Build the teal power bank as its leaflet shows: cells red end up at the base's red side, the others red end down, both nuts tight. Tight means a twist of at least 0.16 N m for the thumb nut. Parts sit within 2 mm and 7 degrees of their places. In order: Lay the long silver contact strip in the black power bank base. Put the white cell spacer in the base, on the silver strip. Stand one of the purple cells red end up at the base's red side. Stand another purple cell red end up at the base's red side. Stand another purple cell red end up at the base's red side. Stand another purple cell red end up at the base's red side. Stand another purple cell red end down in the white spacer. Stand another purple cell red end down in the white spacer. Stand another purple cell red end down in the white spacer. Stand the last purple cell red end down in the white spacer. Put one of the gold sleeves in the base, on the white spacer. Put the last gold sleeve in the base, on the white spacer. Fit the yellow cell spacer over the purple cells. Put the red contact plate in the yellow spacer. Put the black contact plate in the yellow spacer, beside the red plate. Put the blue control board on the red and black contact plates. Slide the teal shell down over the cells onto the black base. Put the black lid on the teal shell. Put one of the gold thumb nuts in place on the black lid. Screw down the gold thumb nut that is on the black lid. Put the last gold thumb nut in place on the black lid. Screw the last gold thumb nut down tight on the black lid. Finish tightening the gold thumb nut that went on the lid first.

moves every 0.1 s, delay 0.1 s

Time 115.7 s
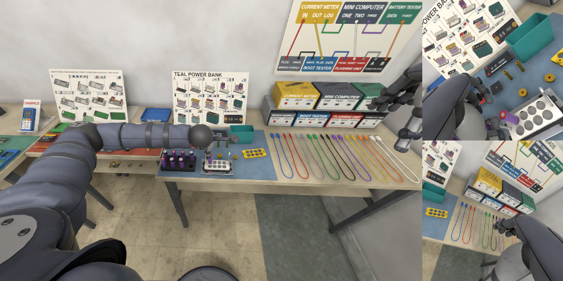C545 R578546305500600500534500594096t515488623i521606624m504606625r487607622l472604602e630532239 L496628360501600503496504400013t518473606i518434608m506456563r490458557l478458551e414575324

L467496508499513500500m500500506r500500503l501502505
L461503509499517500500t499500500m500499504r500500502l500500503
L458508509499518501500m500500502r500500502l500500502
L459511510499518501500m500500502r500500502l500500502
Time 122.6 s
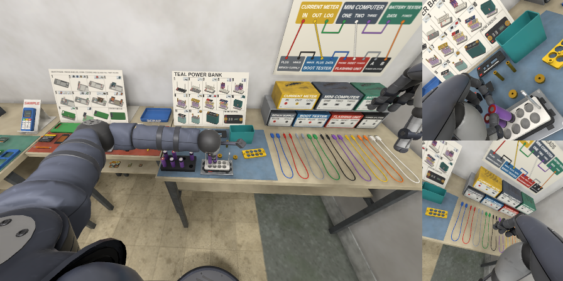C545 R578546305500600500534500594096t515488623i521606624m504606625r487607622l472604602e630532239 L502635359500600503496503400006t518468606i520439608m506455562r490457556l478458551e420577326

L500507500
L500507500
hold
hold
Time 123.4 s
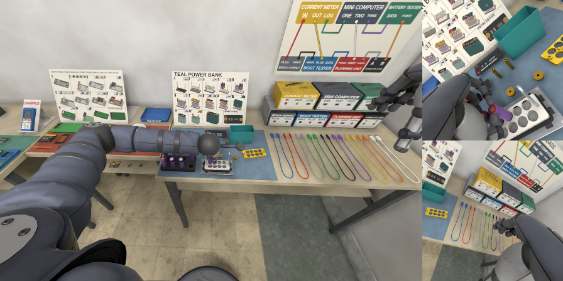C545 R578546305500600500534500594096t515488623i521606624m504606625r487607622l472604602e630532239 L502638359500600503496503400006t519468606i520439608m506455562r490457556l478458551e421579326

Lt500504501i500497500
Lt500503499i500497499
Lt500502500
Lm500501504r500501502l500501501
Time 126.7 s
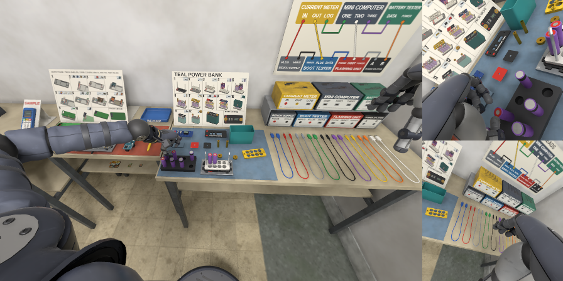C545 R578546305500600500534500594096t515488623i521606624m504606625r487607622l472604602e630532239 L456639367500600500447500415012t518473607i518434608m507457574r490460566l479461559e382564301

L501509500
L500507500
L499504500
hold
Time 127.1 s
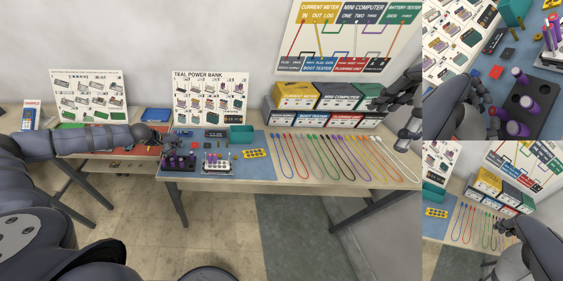C545 R578546305500600500534500594096t515488623i521606624m504606625r487607622l472604602e630532238 L456642367500600500446500416012t518473607i518434608m507457574r490460566l479461559e383565301

hold
Lt500496500i500504500
Lt500495500i500505500
hold
Lt500497500i501505500
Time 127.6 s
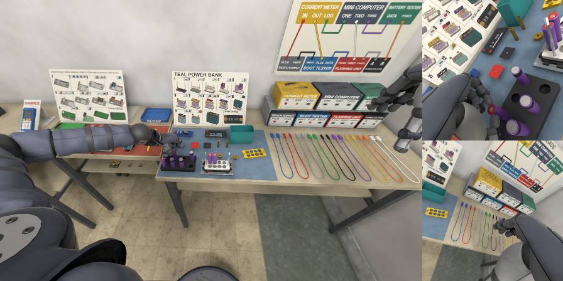C545 R578546305500600500534500594096t515488623i521606624m504606625r487607622l472604602e630532239 L456642367500600500446500416007t518469607i518437608m507457574r490460566l479461559e383566301

Lt500501499i500502499
Lt500497497i501505497m500500498r500499498l500500498
Lt501492495i502508495m500500497r500500497l501500497
Lt501490496i502509496m500500497
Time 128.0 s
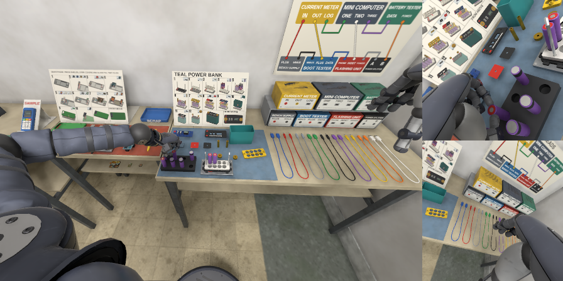C545 R578546305500600500534500594096t515488623i521606624m504606625r487607622l472604602e630532238 L456642367500600500446500416005t518468605i518439607m507457572r490460564l479461558e383566301

Lt501490496i502510496m500500497r500500497l501499497
L500498500m500500497r500500497
L500490500t501489495i501511495m500500497l500500498
L501480499m500500497r500500497l500500498
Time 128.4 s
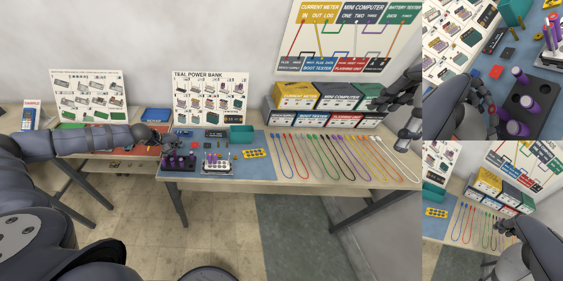C545 R578546305500600500534500594096t515488623i521606624m504606625r487607622l472604602e630532238 L456642367500600500446500416005t518468606i519440608m507457569r490460561l479460555e383565301

L507468497500502500500e497487499
L516459495500504500500m500500497r500499497l500499498e500488502
L527458493500508500500
L536464489499513501500
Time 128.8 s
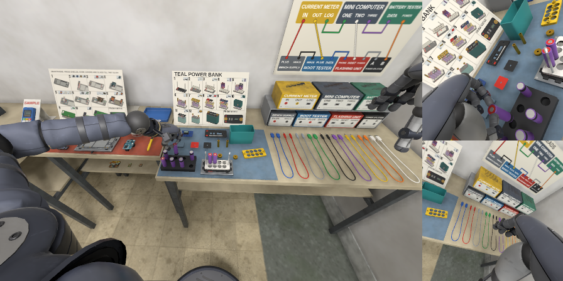C545 R578546305500600500534500594096t515488623i521606624m504606625r487607622l472604602e630532239 L462625365500600500441500419005t518468606i518440608m507457565r490459558l478460553e383561302

L541468487500516500500t501490495m500499498r500499498l500499499
L543470487500517500500
L544471487500518500500
L544475487500518500500m500499499r499499499l500499499
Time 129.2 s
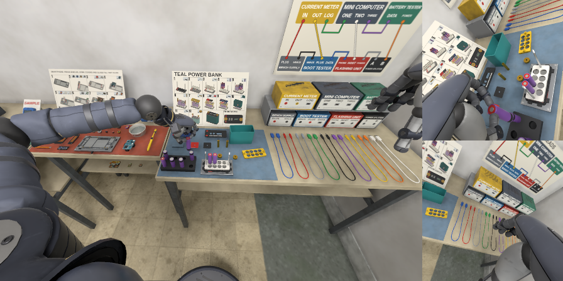C545 R578546305500600500534500594096t515488623i521606624m504606625r487607622l472604602e630532239 L480612360500600500423500436005t518468606i518440608m507456563r490458556l478459552e390560310

L540486487500515500500e522496521
L535499489499512500500
L526515492499509499500
L517528495500505499500
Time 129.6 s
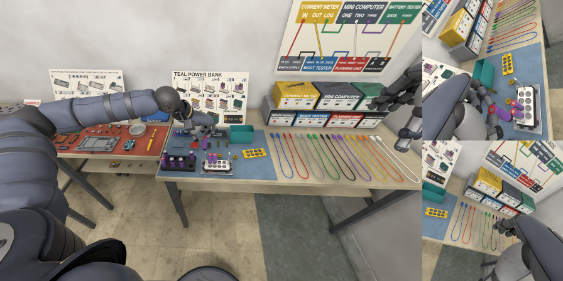C545 R578546305500600500534500594096t515488623i521606624m504606625r487607622l472604602e630532239 L494609356499600500413499451006t518468606i518440608m507455563r490458556l478458551e397559317

L507527497500502500500
L502519498
L500509500
hold
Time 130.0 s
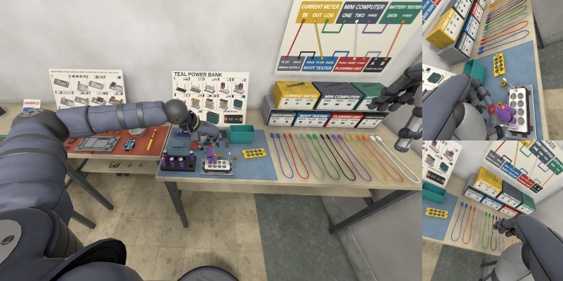C545 R578546305500600500534500594096t515488623i521606624m504606625r487607622l472604602e630532239 L498620355500600500411499454006t518468606i518440608m507455563r489458556l478458551e401564319

hold
hold
L499502500500500498500
L499506500500500496500
L499512500
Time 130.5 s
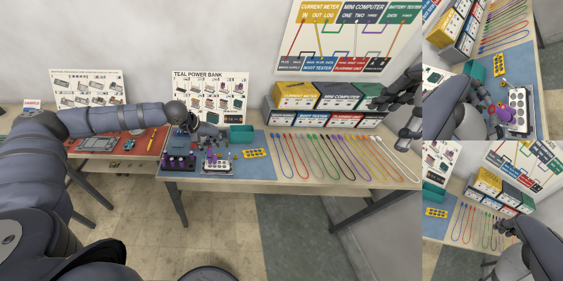C545 R578546305500600500534500594096t515488623i521606624m504606625r487607622l472604602e630532239 L497620355501600500411500454006t518468606i518440608m507455563r489458556l478458551e400564319

L499517500500500498500
L500522499
L500525499
L501521500
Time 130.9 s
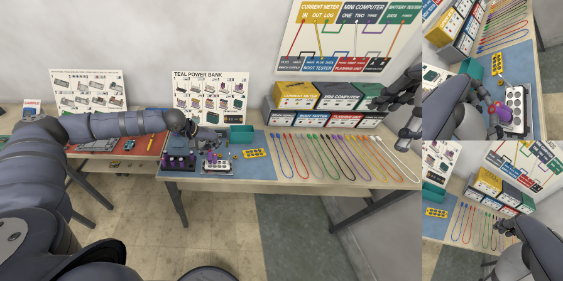C545 R578546305500600500534500594096t515488623i521606624m504606625r487607622l472604602e630532239 L497627355504600500412503453006t518468606i518440608m507455563r489458556l478458551e399567318

L500514500
hold
hold
hold
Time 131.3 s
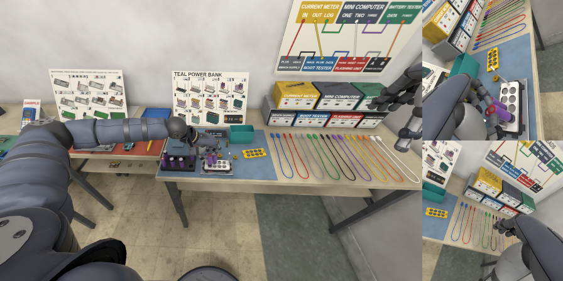C545 R578546305500600500534500594096t515488623i521606624m504606625r487607622l472604602e630532238 L497633355504600499412503454006t518468606i518440608m507455563r489458556l478458551e400570317

L500500500
hold
L500502500
L500504500
L499506499
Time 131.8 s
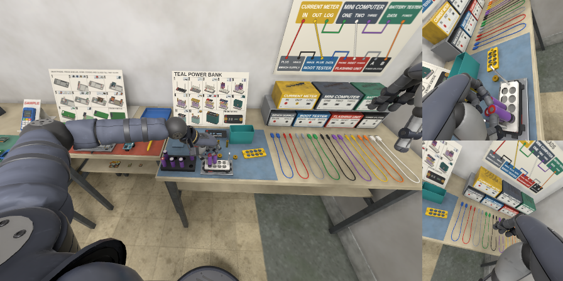C545 R578546305500600500534500594096t515488623i521606624m504606625r487607622l472604602e630532239 L497634355504600500412503453006t518468606i518440608m507455563r489458556l478458551e400570317

L500506499
L500505500501500500500
L500505500
hold
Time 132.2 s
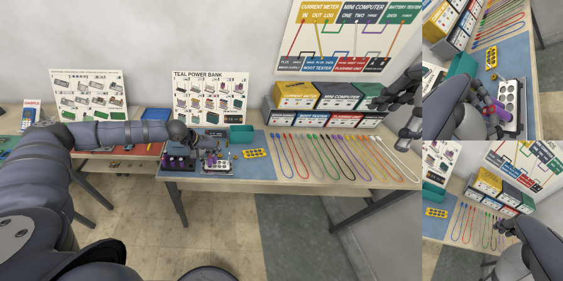C545 R578546305500600500534500594096t515488623i521606624m504606625r487607622l472604602e630532239 L497636355504600500411504454006t518468606i518440608m507455562r489458556l478458551e400571318

hold
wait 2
Lt500495498i501506497
Lt499500500i500501500
Lt500502500i500499500
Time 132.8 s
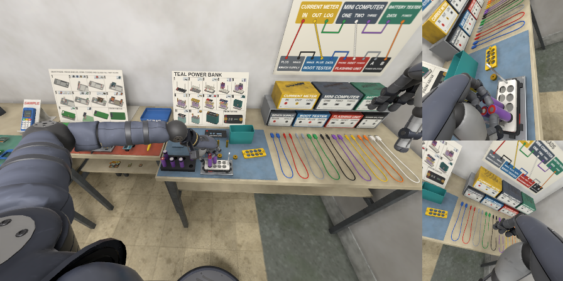C545 R578546305500600500534500594096t515488623i521606624m504606625r487607622l472604602e630532239 L497637355504600501411504454006t518468606i518440608m507455562r489458556l478458551e400571318

Lt500503501i499497500
Lt500503500i499497500
Li500497500
hold
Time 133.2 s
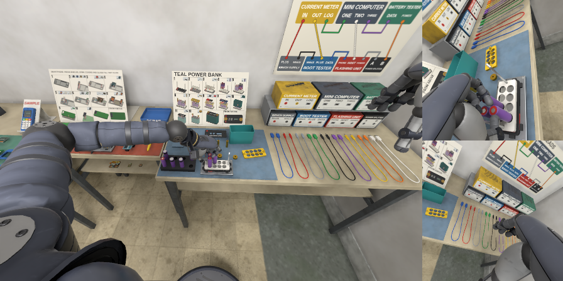C545 R578546305500600500534500594096t515488623i521606624m504606625r487607622l472604602e630532239 L497637355504600501411504454010t518471607i518437608m507455562r489458556l478458551e400571318

Lt500500499
Li499498500
hold
hold
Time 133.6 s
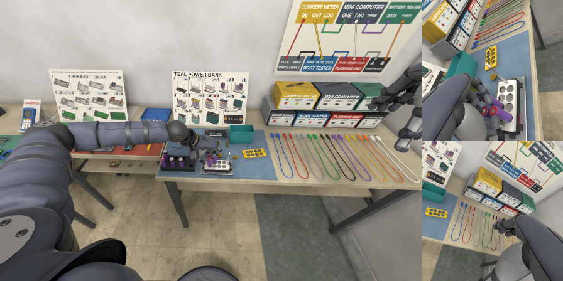C545 R578546305500600500534500594096t515488623i521606624m504606625r487607622l472604602e630532239 L497637355504600501411504454012t518472606i518436608m507455562r489458556l478458551e400571318

hold
L499492501e499493501
L497481501t500501501i499498501
L491473501500499500500t500501500i500498500
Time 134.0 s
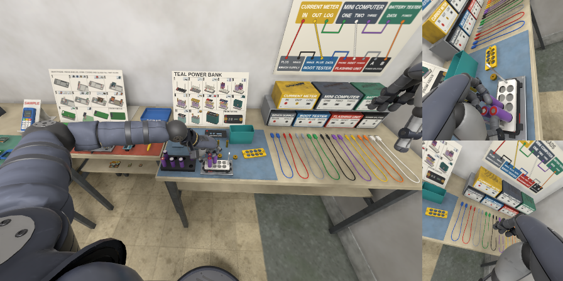C545 R578546305500600500534500594096t515488623i521606624m504606625r487607622l472604602e630532239 L497634355504600501412504454012t518471606i517434608m507455562r489458556l478458551e400569317

L482474500i500499500m500501505r501502503l500500503
L467483501499497501500m500502507r500502506l500501504
L453494502499495501500m500502508r500501505l501503506
L447505502500495501500i500501500m500500506r500500503l501501503
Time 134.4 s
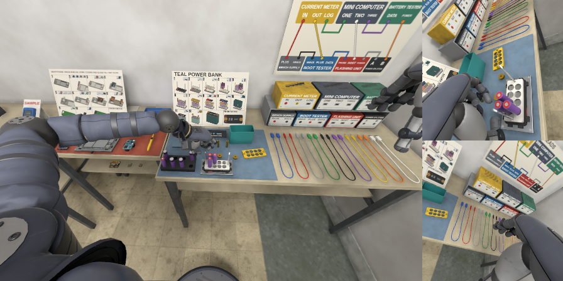C545 R578546305500600500534500594096t515488623i521606624m504606625r487607622l472604602e629532239 L489626355503600500413503451013t518472606i517433608m507456567r490459559l478458553e394565313

L446511503500495501500m500500505r500499504
L447513503500494501500l500500502
L448514503499494502500r500500502
L451514502499495502500r500500502
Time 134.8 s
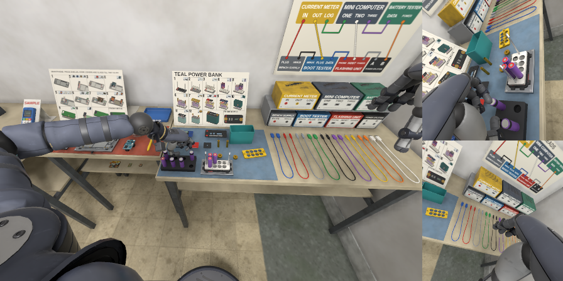C545 R578546305500600500534500594096t515488623i521606624m504606625r487607622l472604602e630532239 L467629356502600501417502444012t518472606i517434608m507457574r490459564l478459557e382562300

L455513502500496501500
L467510502500497501500r500501501l501500501
L480507502r500501501
L492503500l501501501
